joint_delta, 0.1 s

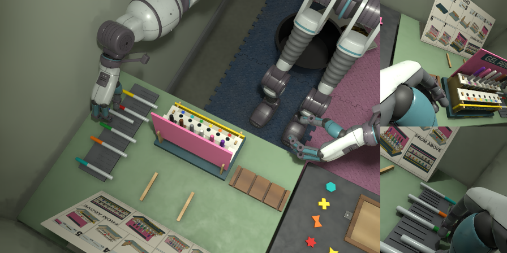R joints 20 28 11 98 39 -63 -11, 671 -455 50, 13 6 -99, 99 9 13, 23, tips 21 36 153, 30 79 154, 5 79 154. L joints 0 21 0 133 57 -70 49, 441 86 163, -12 -88 -47, -95 -3 31, 40, tips 21 -28 153, 30 -88 155, 6 -88 154. Torso joints 525. Camera 927 47 1147, -30 -22 -93, -57 82 -1

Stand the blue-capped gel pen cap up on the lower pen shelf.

R520530478477472467496501t500499500 L500500500500500500500501t500501500i500500500m500500500
